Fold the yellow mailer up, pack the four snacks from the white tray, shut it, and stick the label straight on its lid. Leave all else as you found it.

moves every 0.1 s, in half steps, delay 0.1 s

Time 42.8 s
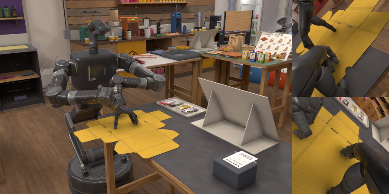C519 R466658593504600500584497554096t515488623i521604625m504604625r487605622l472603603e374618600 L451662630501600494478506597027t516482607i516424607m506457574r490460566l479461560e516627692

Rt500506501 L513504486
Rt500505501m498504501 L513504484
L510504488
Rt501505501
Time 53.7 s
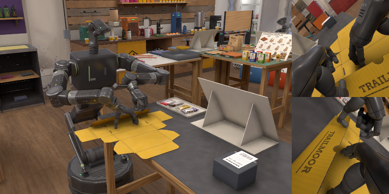C519 R467658592503600500585497553096t516488622i521604625m505604625r487605622l472603603e374618600 L487645611512597480450524583027t514482606i516424607m506457574r490460566l479461560e524617698

Rm501491503 L502442565509520504500t501501500
L503452570507522503500t503501500
L506460574506522503500t503501500
Rm501491502 L507468573504522501500t502501500
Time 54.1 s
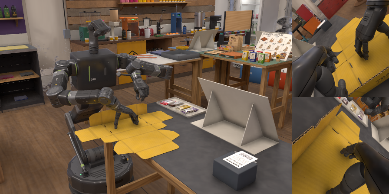C519 R467658592504600500585497553096t517488622i521604625m505604625r487605622l472603603e374618600 L487634624507598484462517591027t514482606i516424607m506457574r490460566l479461560e530610707

L505480548502514500500
Rm500492502
hold
L498500498
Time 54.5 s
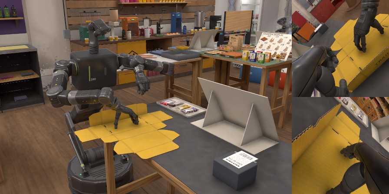C519 R467658592504600500585497553096t516488622i521604625m504604625r487605622l472603603e374618600 L489629634505599484471516594027t516483606i516424607m506457574r490460566l479461560e534608717

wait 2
Rm501493503
L498502498
Rt502505501
hold
